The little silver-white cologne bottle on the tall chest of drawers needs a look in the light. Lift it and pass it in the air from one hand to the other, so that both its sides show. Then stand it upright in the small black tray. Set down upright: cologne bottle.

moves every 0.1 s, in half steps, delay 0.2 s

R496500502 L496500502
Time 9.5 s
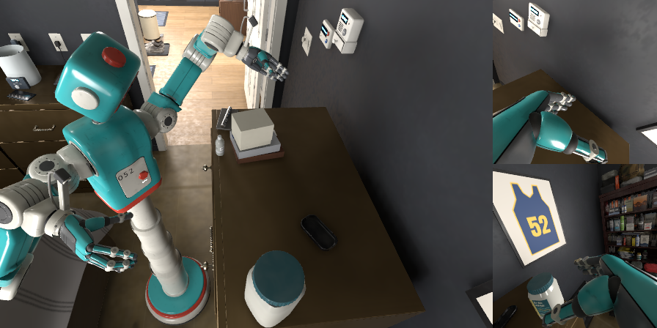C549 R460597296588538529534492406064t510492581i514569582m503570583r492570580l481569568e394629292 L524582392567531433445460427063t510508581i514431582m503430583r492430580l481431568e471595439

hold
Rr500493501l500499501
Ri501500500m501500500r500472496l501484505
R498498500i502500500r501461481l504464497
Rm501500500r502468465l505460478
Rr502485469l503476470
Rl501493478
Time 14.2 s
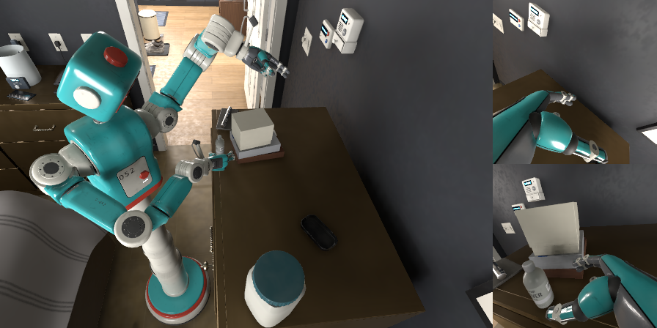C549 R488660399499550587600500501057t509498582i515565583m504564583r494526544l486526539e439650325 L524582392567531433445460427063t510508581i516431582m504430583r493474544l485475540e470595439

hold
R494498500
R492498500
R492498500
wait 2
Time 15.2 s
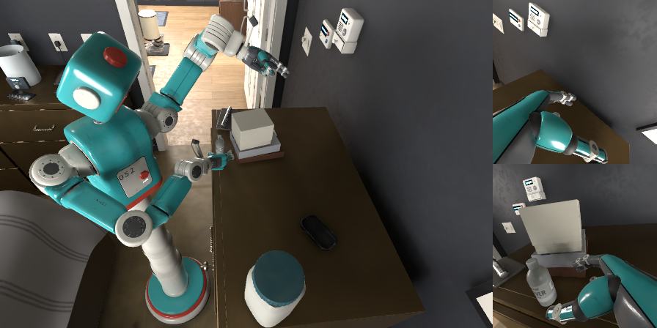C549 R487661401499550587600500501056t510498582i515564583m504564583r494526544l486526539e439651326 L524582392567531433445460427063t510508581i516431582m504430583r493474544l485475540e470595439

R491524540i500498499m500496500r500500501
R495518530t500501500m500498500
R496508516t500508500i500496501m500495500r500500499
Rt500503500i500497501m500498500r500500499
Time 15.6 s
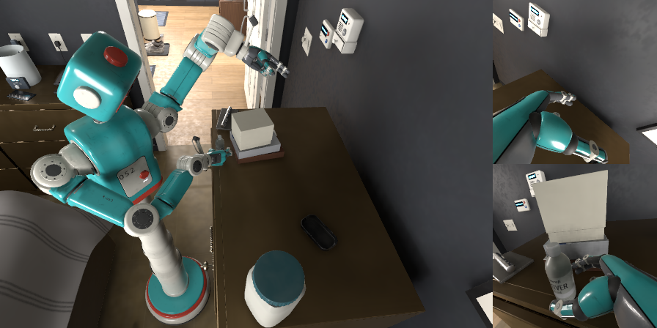C549 R486667411499550587600500501046t510504582i515559582m504559583r493526544l486526539e439656334 L524582393567531433445460427063t510508581i516431582m504430583r493474544l485475540e470595439

Rt500509499i500494500m500495499l500500499
Rt500504500i500497500m500495500r500500501l500500501
R494500500t500504500i500496500l500500501
Rt500503500i500495500m500496501
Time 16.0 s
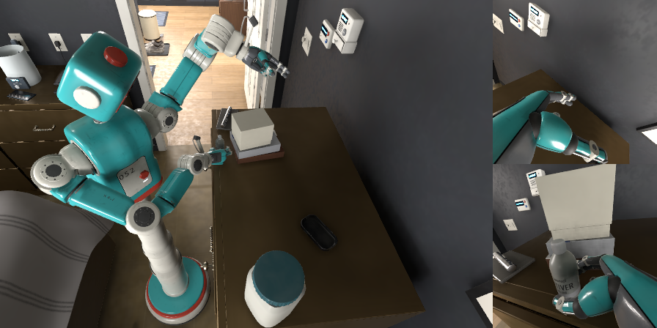C549 R486667412499550587600500501036t510509582i515555583m504556582r493526543l486526539e439656336 L524582392567531433445460427063t510508581i516431582m504430583r493474544l485475540e470595439

Rt500504500i500495500m500495500
Rt500504500i500494500m500495500
Rt500499500m501500500
Rt500507499i500497499m500497499r500500499l500500499
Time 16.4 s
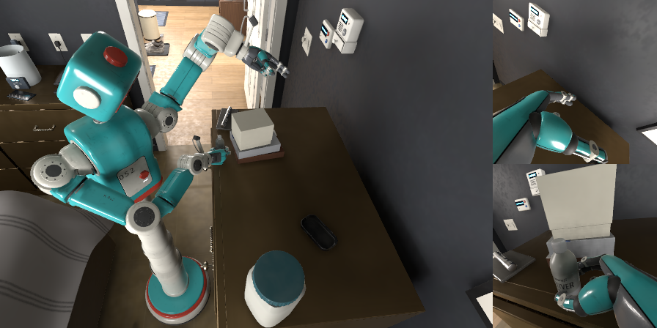C549 R486668412499550587600500501027t510513582i515550583m504550583r493526544l486526540e439657336 L524582393567531433445460427063t510508581i516431582m504430583r493474544l485475540e470595439

Rt501514496i500495498m500494498r500500498l500500498
Rt501519494i499493498m500492497
Rt501517495r500500498
Ri499491498m500491497r500500498l501500498
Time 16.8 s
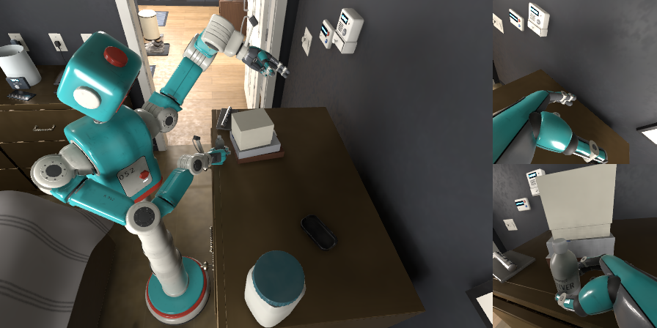C549 R486668412499550587600500501025t510514582i516549583m504549583r493526543l486526538e439657336 L524582393567531433445460427063t510508581i516431582m504430583r493474544l485475540e470595439

hold
Rr500500498
hold
R496490498r500500498l500500498
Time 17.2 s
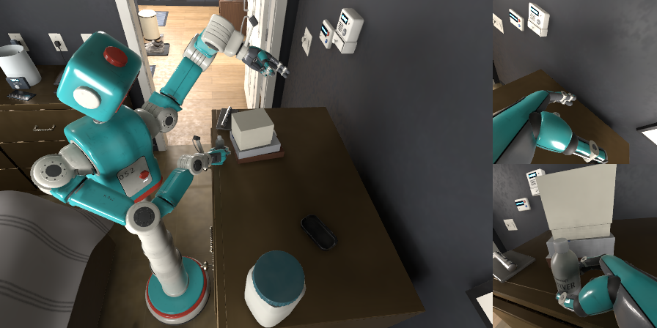C549 R486668412499550587600500501024t510515582i516548583m504549582r494526541l486526536e439657336 L524582393567531433445460427063t510508581i516431582m504430583r493474544l485475540e470595439

R496476496
R496458492
R496442490500502500500e518460486
R498428480500504500500e523436474
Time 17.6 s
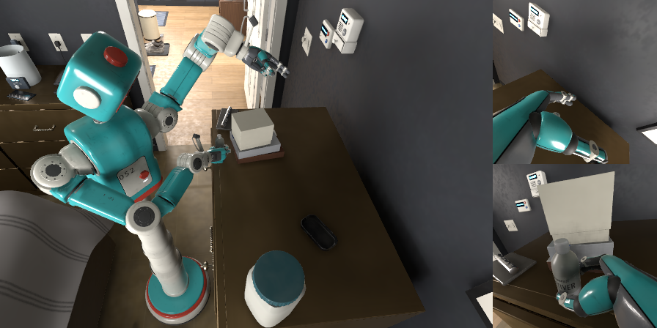C549 R486664412499550587600500501024t510515582i516548583m504549582r494526538l486526535e440656336 L524582393567531433445460427063t510508581i516431582m504430583r493474544l485475540e470595439

R503416464500506500500e521414462
R511420446500508500500e511402450
R517432430500508498500t503516496m499491498r500501499l500501500e497400444
R520444418500510498500e483420444
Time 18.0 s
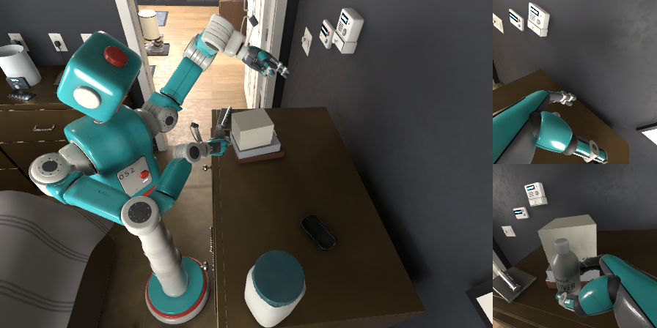C549 R487651407501550586600500498024t510515582i516548583m504549582r494526538l486526534e444643330 L524582393567531433445460427063t510508581i516431582m504430583r493474544l485475540e470595439

R522450412502510500500
R524458411502510500500
R526462409500510500500
R526464409500510500500t500517495m500493498r500501500l500501499
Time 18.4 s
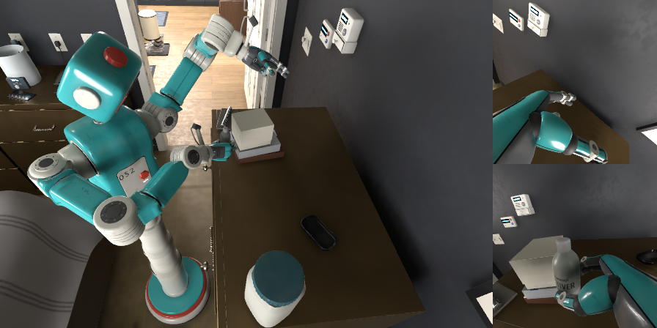C549 R493638388508550586600500491024t511514582i516548583m504549583r494527537l486527534e440626318 L524582392567531433445460427063t510508581i516431582m504430583r493474544l485475540e470595439

R526466407500510500500
R524468409500510500500
R524470413500508500500
R521474426500506500500
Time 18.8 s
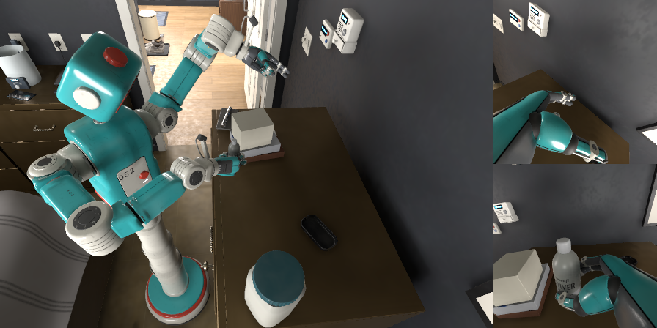C549 R499630368514550586599500483024t510515582i516548583m504549583r494528537l486528533e434620310 L524582392567531433445460427063t510508581i516431582m504430583r493474544l485475540e470595439

R513482442500504500500
R507488462
hold
R496498498
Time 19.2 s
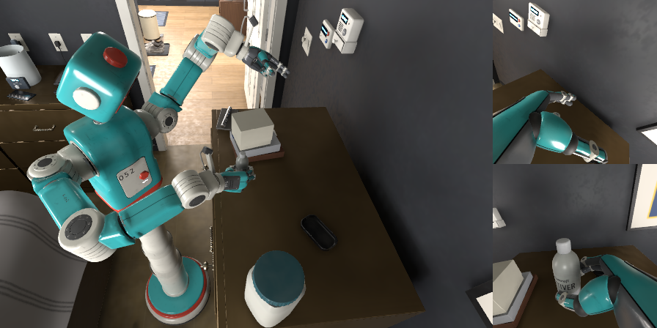C549 R504626354518550585598500479024t510515582i516548583m504549583r494528537l486528533e432621308 L524582392567531433445460427063t510508581i516431582m504430583r493474544l485475540e470595439

R494498502500502498500
R494498500
hold
hold
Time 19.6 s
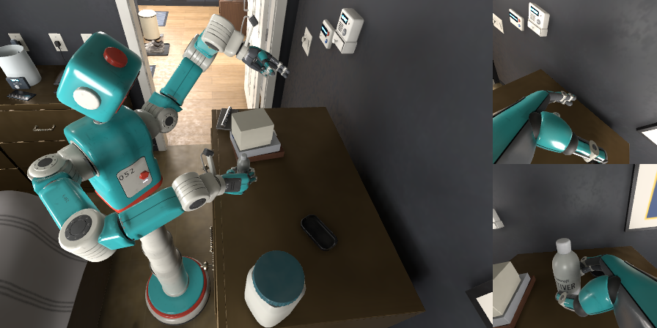C549 R505625353519550585598500479024t510515582i516548583m504549583r494528537l486528533e432622307 L524582393567531433445460427063t510508581i516431582m504430583r493474544l485475540e470595439

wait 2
L494498502498500500500
L492498508494498500500
L488496514490498500500
L486496518486498502500e494508512
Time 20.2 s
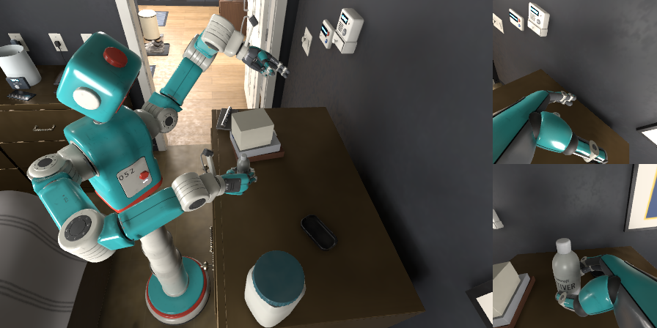C549 R505625353519550585598500479024t510515582i516548583m504549583r494528537l486528533e431622307 L524582393567531433445459427063t510508581i516431582m504430583r493474544l485475540e470595439

L484496524482496502500e490508516
L483496528478496502500e490514518
L481498528474496505500e492520520
L479500528470498507500e492524522
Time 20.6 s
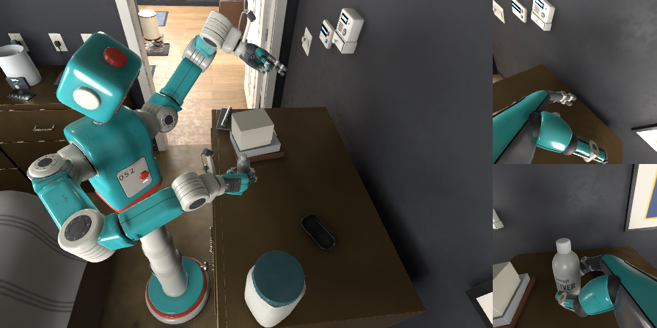C549 R505625353519550585598500479024t510515582i516548583m504549583r494528537l486528533e431622307 L523581396568526432447453429063t510508581i516431582m504430583r493474544l485475540e469597442

L477502528466500507500e494528522
L475504527464500507500e494532522
L472504523462502507500e498536520
L470504517460506509500e502536516
